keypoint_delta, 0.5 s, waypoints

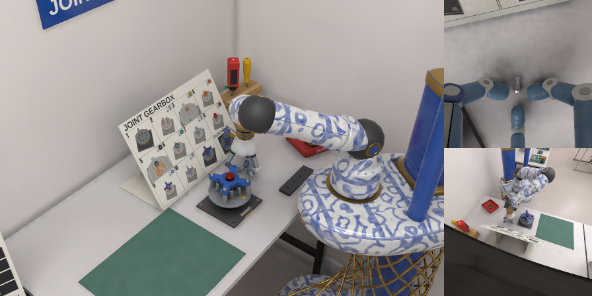R 70 1144 1325, 0 100 0, 98 0 21, 25, tips 0 -20 133, 18 10 133, -18 10 133. Base. Camera 1148, 0 62 78, 100 0 0

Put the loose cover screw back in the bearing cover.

R500509500504500501495500499t500504500i497499500m503498500 B500500500
